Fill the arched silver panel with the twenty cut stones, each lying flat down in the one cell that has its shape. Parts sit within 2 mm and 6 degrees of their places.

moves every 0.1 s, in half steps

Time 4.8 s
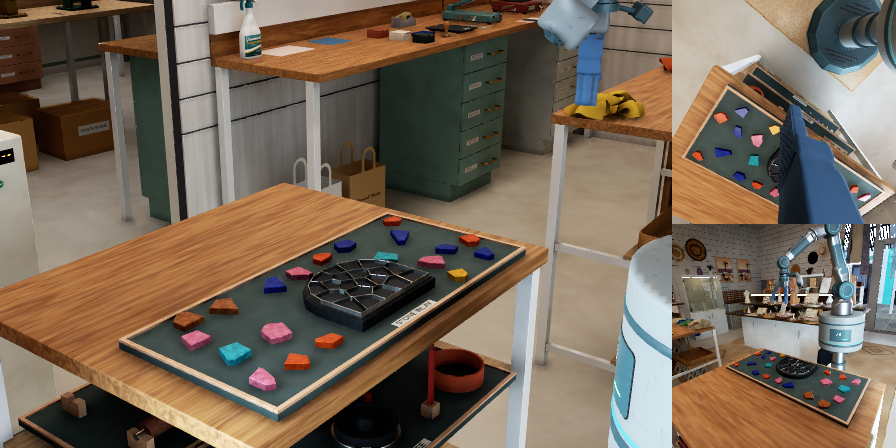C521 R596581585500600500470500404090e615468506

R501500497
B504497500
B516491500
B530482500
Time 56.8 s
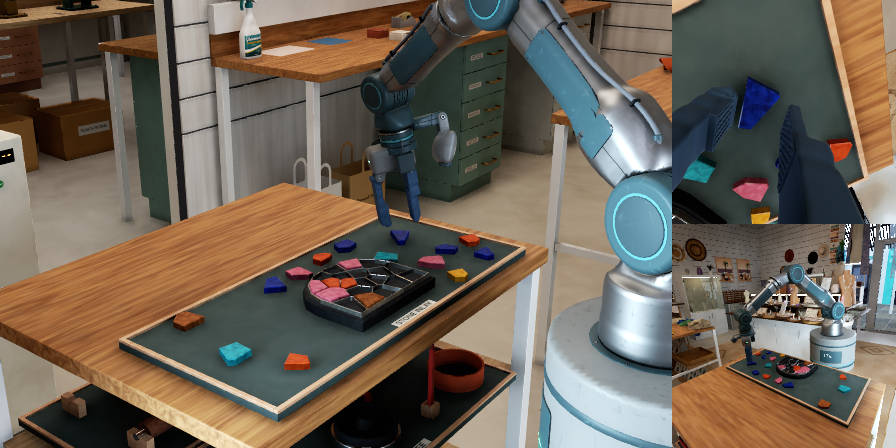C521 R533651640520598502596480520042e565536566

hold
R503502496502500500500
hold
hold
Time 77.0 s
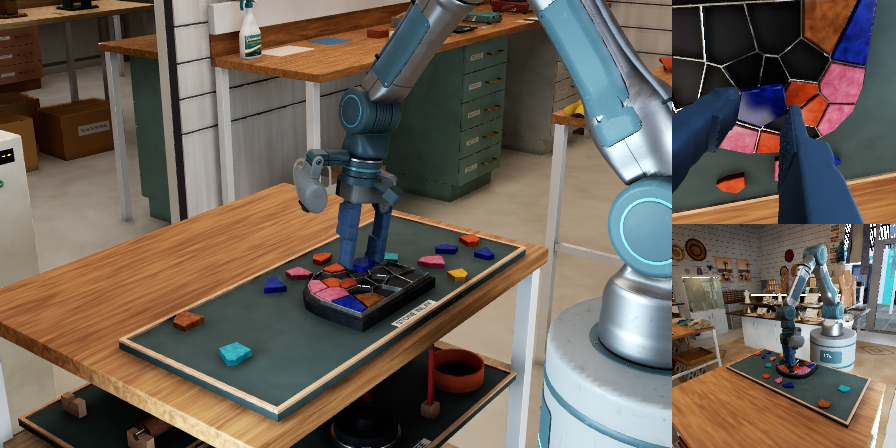C521 R502647577486599492416484449039e563514534

R496508448501594503500
R499514459500570502500
R501512476500538500500
R501504490500514500500
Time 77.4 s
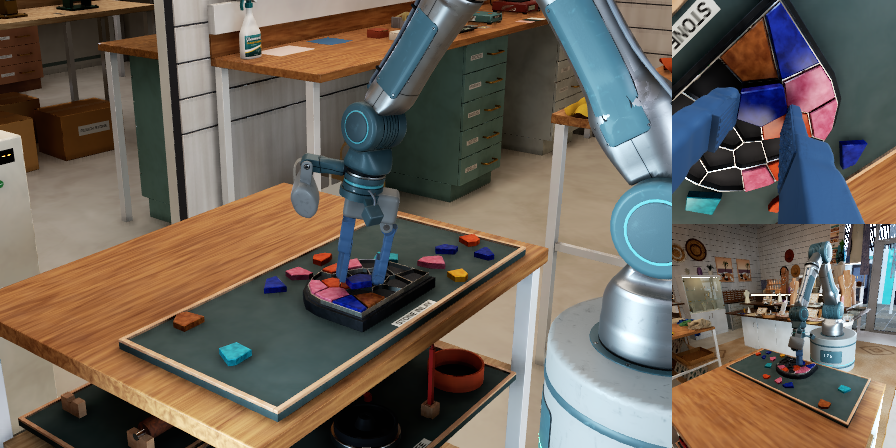C521 R501649568483599502402483505039e563512528

R502500498
hold
hold
R502508498
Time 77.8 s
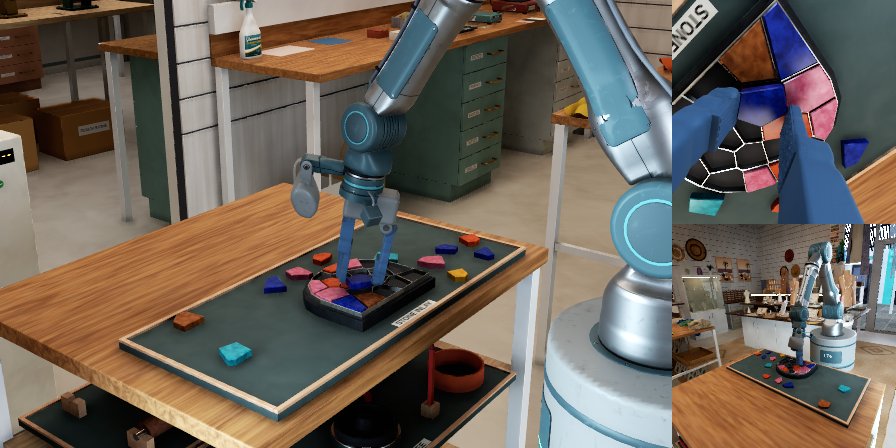C521 R501649568483599502402483507039e563512528

R502514498
R502514498
R502508498502502500500
R502506498
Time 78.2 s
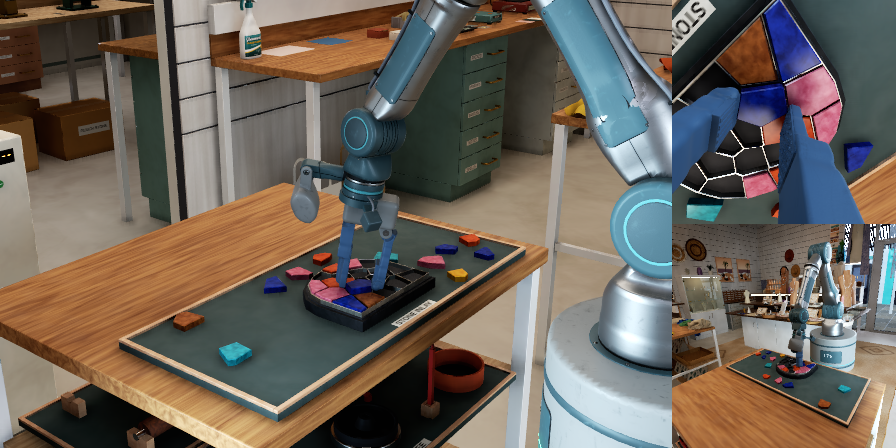C521 R501651568484599502402483508039e562513529

hold
hold
hold
R501500496500500500510
R501502496500500500506
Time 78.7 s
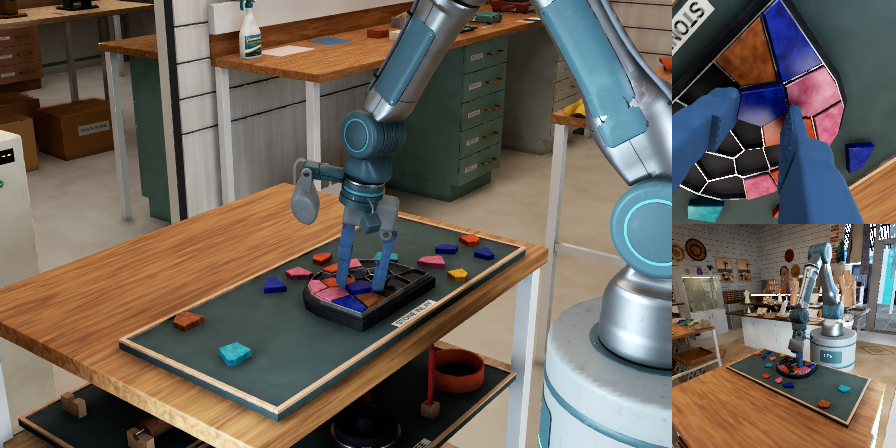C521 R501652568484599503402483508039e562513529

hold
hold
R502500498
hold
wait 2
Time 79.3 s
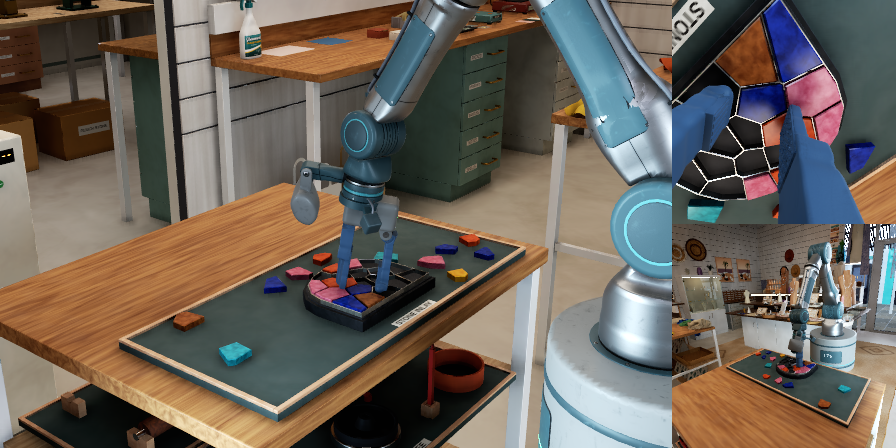C521 R501652568484599503402484508046e562513529

R498488496
R494476497
R479470493500504500500
R460476487500512500500
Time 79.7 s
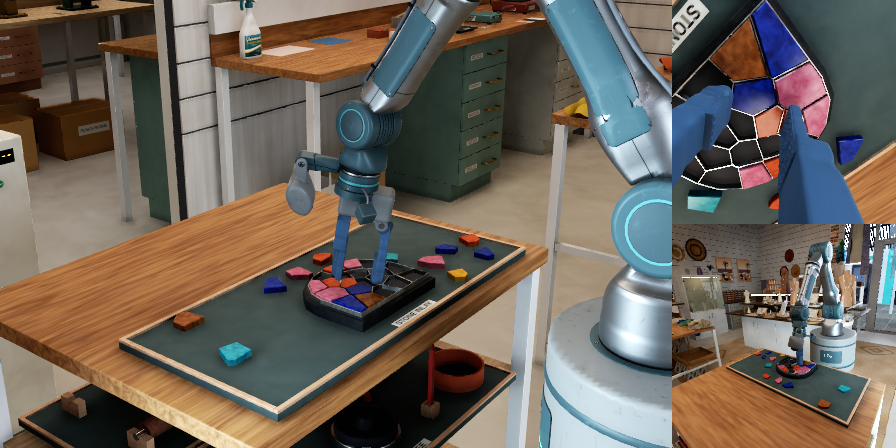C521 R499647568484599503402484510046e563512527

R420486479500522502500
R390496471500528502500
R371500468500532502500
R369500467501532502500
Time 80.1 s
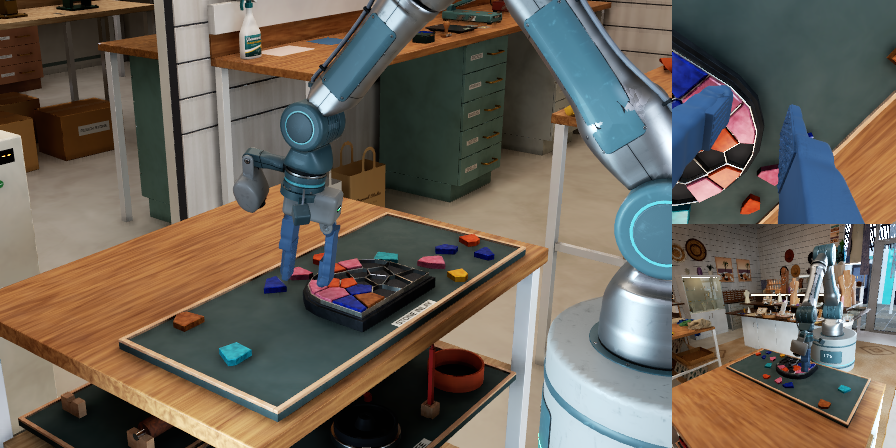C521 R476646562484599506406483529046e553516525

R369500467501534502500
R371502467501534502500
R370502468501534502500
R374504468500532504500
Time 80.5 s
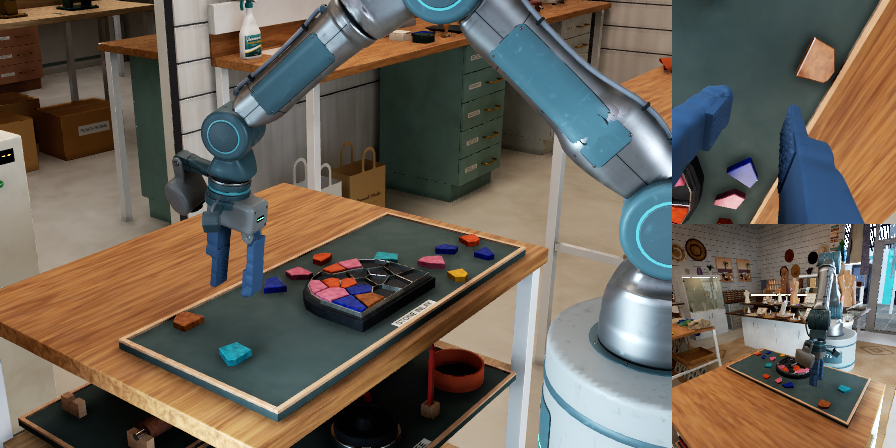C521 R449646556486599510415483551046e537527522

R393516472500526504500
R421530478501520504500
R457526487
R486512496501504502500
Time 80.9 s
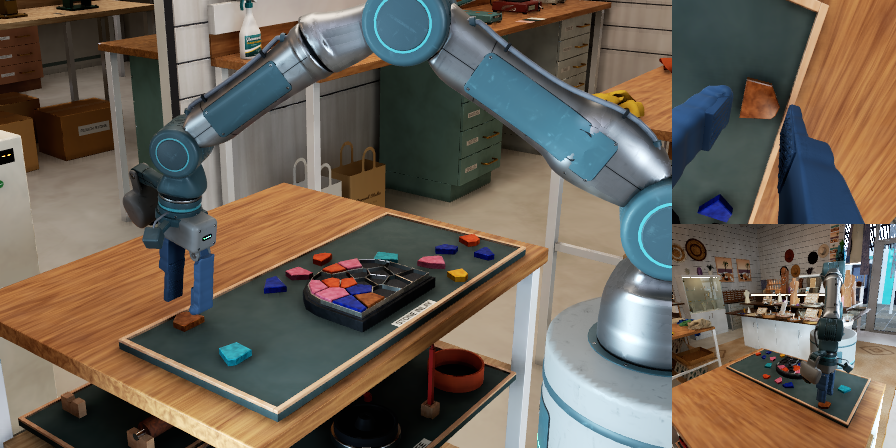C521 R435651553487598512422482560046e526539520

hold
hold
hold
R503518497
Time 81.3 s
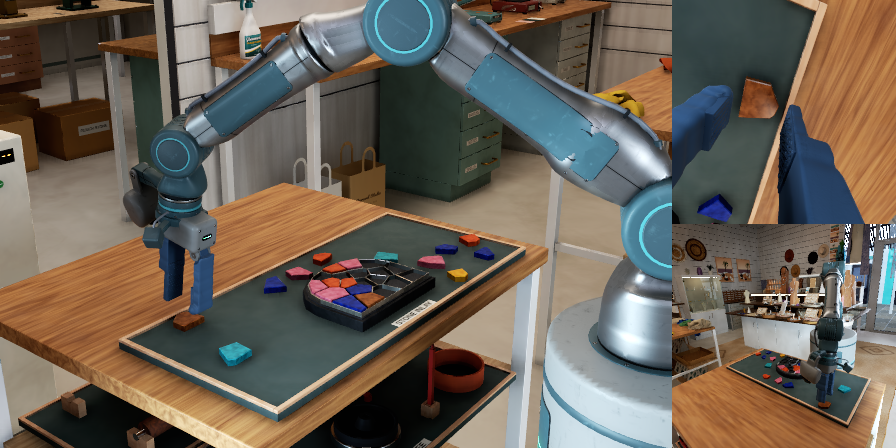C521 R435650553486598512422482560046e526540520

R503534497
R503538497
R502530496
R503518497
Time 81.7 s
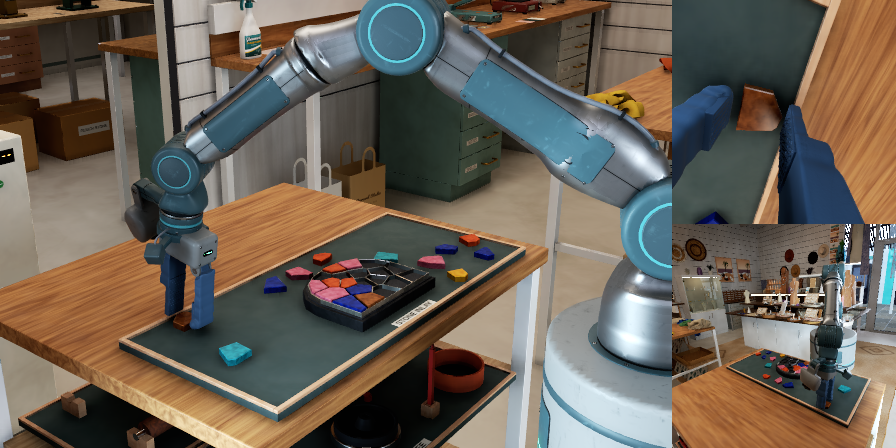C521 R435657553486598512422482560046e524542520

R503512497
hold
hold
R502502496501500502480
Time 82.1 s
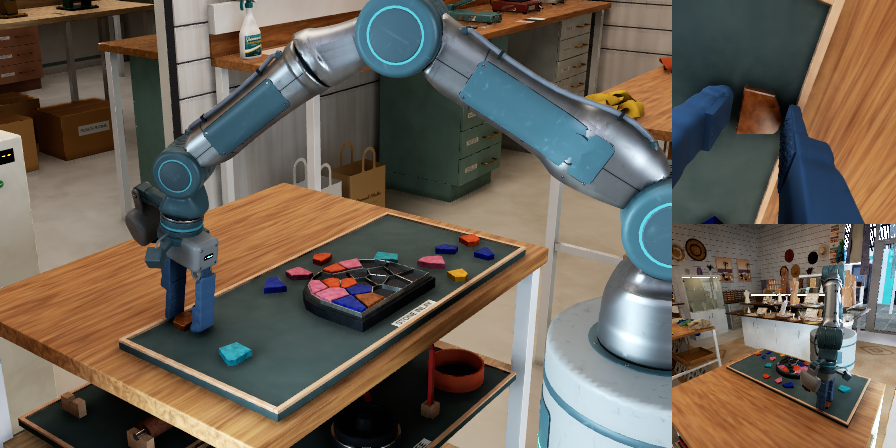C521 R435658553486598512422482560046e524543520

hold
hold
hold
R503500497
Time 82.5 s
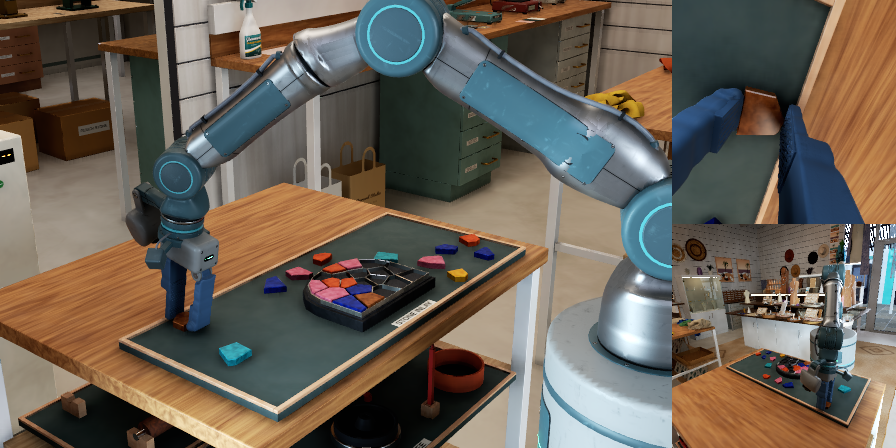C521 R435658553486598512422481560037e524543520

hold
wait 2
R503476497
R506454498
R523442502
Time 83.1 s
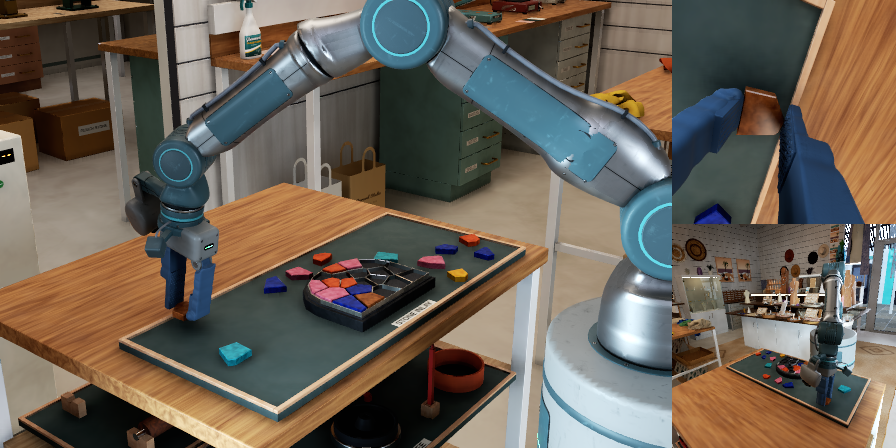C521 R435652553485598512422481560037e525540520

R548450506
R583468513
R612486520
R629500524
